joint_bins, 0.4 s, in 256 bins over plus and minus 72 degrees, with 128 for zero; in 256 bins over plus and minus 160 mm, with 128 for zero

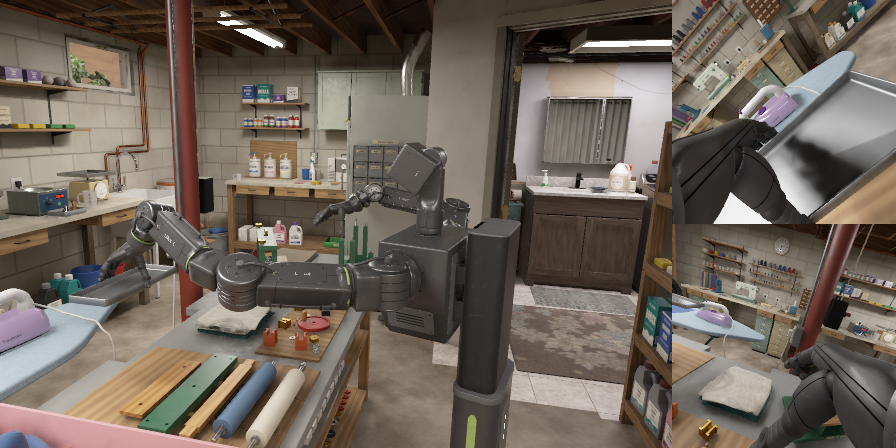R joints 138 82 -122 112 -69 44 -158, 502 -274 325, 13 52 -84, 95 18 26, 81, tips 13 -10 103, 18 89 104, 3 90 105, -11 90 102, -24 88 86. L joints 90 42 -63 56 58 -79 25, 687 387 279, -1 0 -100, -96 -27 1, 81, tips 13 13 101, 18 -96 100, 4 -95 102, -10 -95 99, -23 -88 85. Torso joints 678. Base. Camera -300 1100 667, 48 -85 -20, -87 -49 2

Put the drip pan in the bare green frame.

128 128 128 128 128 128 128 255 128 128 128 128 128 128 128 128 128 128 128 128 128 128 128 129 128 126 128 129 128 128 255 129 128 128 128 128 128 128 128 128 128 129 128 128 128 128 128 128 128 128
